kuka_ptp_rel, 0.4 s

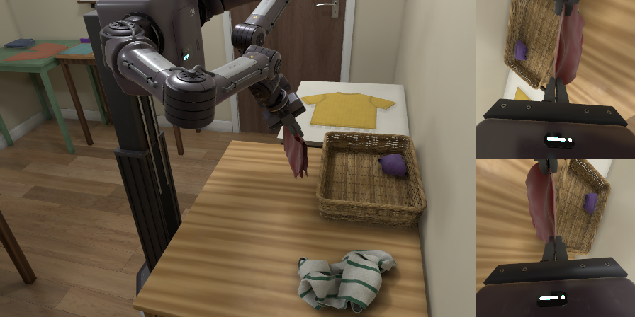R joints 82 40 -94 120 -60 -27 44, 452 -23 256, 37 33 -87, 79 38 48, 3. L joints 102 20 -113 130 -84 -29 136, 397 90 256, 49 9 -87, -79 -39 -48, 3. Torso joints 824. Base. Camera 620 -1000 820, -29 79 -54, 95 30 -8

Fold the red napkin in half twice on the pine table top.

R: GRIP(5.8)
L: GRIP(0.5)
